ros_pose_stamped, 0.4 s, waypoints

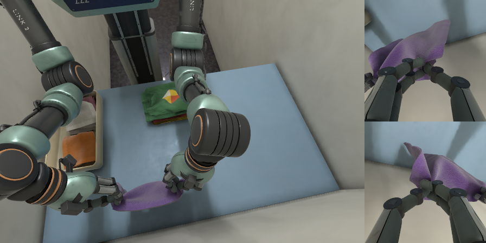R 608 -75 297, 20 33 -92, -40 89 23, 0, tips 0 0 143, 12 0 143, -12 8 147. L 608 93 297, 20 -31 -93, 48 86 -18, 0, tips 0 6 145, 12 -9 146, -12 -7 148. Base. Camera 636 96 760, -39 8 -92, 19 98 0
right_pose: {position: {x: 0.6083, y: -0.0751, z: 0.2971}, orientation: {x: -0.188, y: 0.962, z: 0.146, w: 0.133}}
right_gripper: {position: 0.0000}
right_thumb: {thumb_x: 0.0000, thumb_y: -0.0003, thumb_z: 0.1433}
right_index: {index_x: 0.0115, index_y: -0.0003, index_z: 0.1426}
right_middle: {middle_x: -0.0115, middle_y: 0.0084, middle_z: 0.1469}
left_pose: {position: {x: 0.6075, y: 0.0930, z: 0.2968}, orientation: {x: 0.233, y: 0.954, z: -0.130, w: 0.138}}
left_gripper: {position: 0.0000}
left_thumb: {thumb_x: 0.0000, thumb_y: 0.0063, thumb_z: 0.1452}
left_index: {index_x: 0.0115, index_y: -0.0090, index_z: 0.1456}
left_middle: {middle_x: -0.0115, middle_y: -0.0073, middle_z: 0.1477}
base: {forward: 0.0000, left: 0.0000, turn_left: 0.000}

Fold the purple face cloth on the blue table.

right_pose: {position: {x: 0.6084, y: -0.0751, z: 0.2970}, orientation: {x: -0.188, y: 0.962, z: 0.146, w: 0.133}}
right_gripper: {position: 0.0005}
right_thumb: {thumb_x: 0.0000, thumb_y: 0.0232, thumb_z: 0.1267}
right_index: {index_x: 0.0115, index_y: -0.0133, index_z: 0.1349}
right_middle: {middle_x: -0.0115, middle_y: -0.0167, middle_z: 0.1335}
left_pose: {position: {x: 0.6076, y: 0.0931, z: 0.2968}, orientation: {x: 0.234, y: 0.954, z: -0.129, w: 0.139}}
left_thumb: {thumb_x: 0.0000, thumb_y: -0.0226, thumb_z: 0.1264}
left_index: {index_x: 0.0115, index_y: 0.0115, index_z: 0.1347}
left_middle: {middle_x: -0.0115, middle_y: 0.0192, middle_z: 0.1332}
